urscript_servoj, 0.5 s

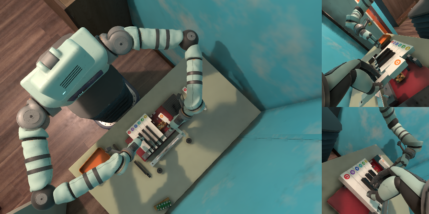R joints 96 58 -85 112 118 -45 -13, 453 -26 99, -1 5 -100, 0 100 5, 15, tips 12 26 104, 20 53 105, 6 53 106. L joints 66 68 -52 101 131 -65 -31, 514 158 97, 1 -15 -99, -10 98 -15, 8, tips 13 -29 104, 21 -49 105, 5 -50 105. Torso joints 162. Base. Camera 499 69 1208, -8 10 -99, 71 71 1
servoj([1.6741, 1.0041, -1.4861, 1.9500, 2.0518, -0.7841, -0.2235]) # right
rq_move(209) # right
set_thumb([0.012, 0.026, 0.104]) # right
set_index([0.020, 0.053, 0.105]) # right
set_middle([0.006, 0.053, 0.106]) # right
servoj([1.1540, 1.1819, -0.9115, 1.7642, 2.2877, -1.1367, -0.5365]) # left
rq_move(229) # left
set_thumb([0.013, -0.029, 0.104]) # left
set_index([0.021, -0.049, 0.105]) # left
set_middle([0.005, -0.050, 0.105]) # left
set_torso([0.162])
set_base([0.000, 0.000, 0.0000])

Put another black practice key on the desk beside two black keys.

servoj([1.7194, 0.7302, -1.4875, 1.7160, 2.0117, -0.7844, -0.1488]) # right
rq_move(208) # right
set_middle([0.006, 0.053, 0.105]) # right
servoj([1.2352, 1.0461, -0.8972, 1.2349, 2.4280, -1.3306, -0.7208]) # left
rq_move(255) # left
set_thumb([0.015, -0.045, 0.099]) # left
set_index([0.019, -0.041, 0.102]) # left
set_middle([0.004, -0.042, 0.101]) # left
set_base([0.000, 0.000, 0.0004])
